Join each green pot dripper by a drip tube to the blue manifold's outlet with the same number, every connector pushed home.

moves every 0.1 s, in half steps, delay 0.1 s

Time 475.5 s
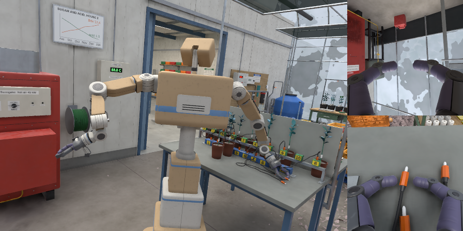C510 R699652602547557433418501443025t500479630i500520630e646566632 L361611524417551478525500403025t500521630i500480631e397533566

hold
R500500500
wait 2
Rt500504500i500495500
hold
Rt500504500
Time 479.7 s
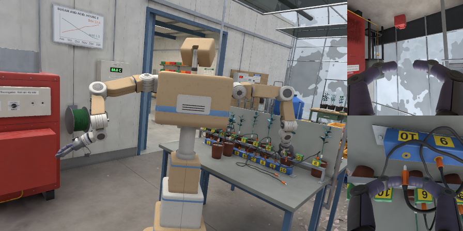C510 R708628632542580542428500570007t500488630i500511631e671516609 L361611524417551478525500403025t500521630i500480631e397533566

R499514506
R499500502t500519486i500469471
Rt500516489i500472476
Rt500513492i500476482
Rt500509494i500481486
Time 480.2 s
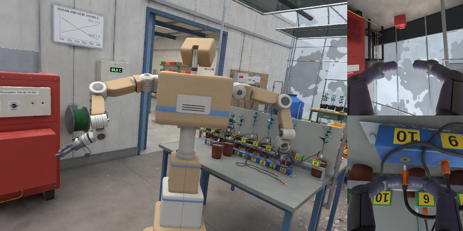C510 R709632634548573548429500571007t500488630i500511631e670527610 L361611524417550478525500403025t500521630i500480631e397533566

R497502501t500509495i500482487
R497508501
R498510499
R500508500
R499506502
R497506501
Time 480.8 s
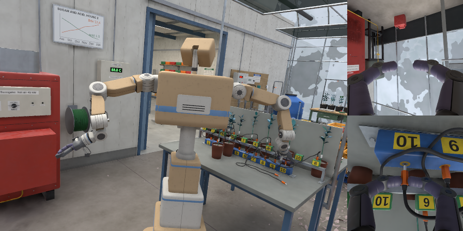C510 R709634634548573548429500571007t500487630i500511631e670529610 L361611524417550478525500403025t500521630i500480631e397533566

R497504501
R499504502
R499504502t500511493i500479484
Rt500514491i500476481
Rt500516490i500473478
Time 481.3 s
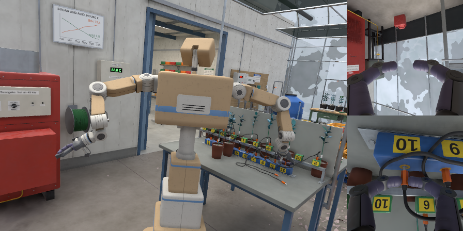C510 R709636634548573548429500571007t500487630i500511631e669530610 L361611524417551478525500403025t500521630i500480631e397533566

Rt500518488i500471475
Rt500520486i500469471
R499508502t500521485i500468469
R499516502
R499524502t500522483i500467471
R497530501
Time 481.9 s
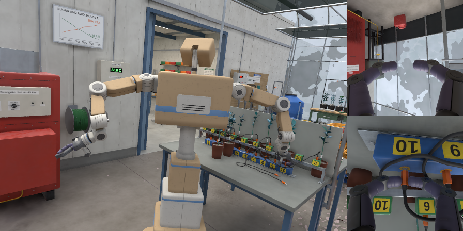C510 R709637634549573548429500571007t500487629i500511630e669532611 L361611524417551478525500403025t500521630i500480631e397533566

R499534502
R499532502
R499532502
hold
hold
